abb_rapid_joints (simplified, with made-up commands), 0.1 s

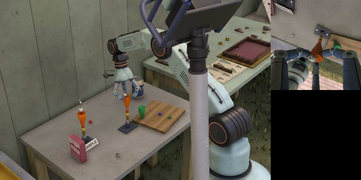R joints 3 44 66 4 81 88, 545 -12 182, -29 7 -95, -4 -100 -6, 35, tips 0 -25 133, 23 13 134, -22 13 133. Torso joints 287. Base. Camera -591 917 1119, 65 -56 -52, -66 -75 -2
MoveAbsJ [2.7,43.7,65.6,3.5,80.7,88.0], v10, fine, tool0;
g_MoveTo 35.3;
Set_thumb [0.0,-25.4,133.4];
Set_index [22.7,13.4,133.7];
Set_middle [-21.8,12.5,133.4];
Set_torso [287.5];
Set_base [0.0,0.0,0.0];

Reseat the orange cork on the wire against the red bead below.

MoveAbsJ [2.7,41.9,63.6,3.5,84.7,88.2], v200, fine, tool0;
g_MoveTo 33.4;
Set_thumb [0.0,-30.6,135.5];
Set_index [21.2,12.3,132.7];
Set_middle [-18.9,10.6,132.4];
Set_base [0.1,0.0,0.0];
